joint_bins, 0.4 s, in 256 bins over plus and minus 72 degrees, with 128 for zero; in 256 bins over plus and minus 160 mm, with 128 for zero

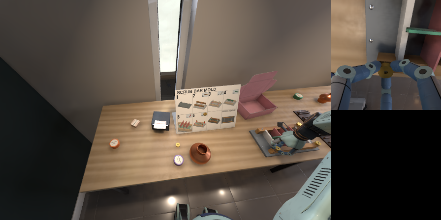R joints 40 46 85 7 43 55, 418 -377 71, 0 0 -100, -17 -98 0, 18, tips 0 -17 146, 15 9 146, -14 9 146. Torso joints 280. Base. Head 8 50. Camera 49 220 746, 64 9 -77, 14 -99 0

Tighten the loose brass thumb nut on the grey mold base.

128 128 128 128 128 158 6 128 128 128 128 128 128 127 127 128 128 128 128 128 128 128
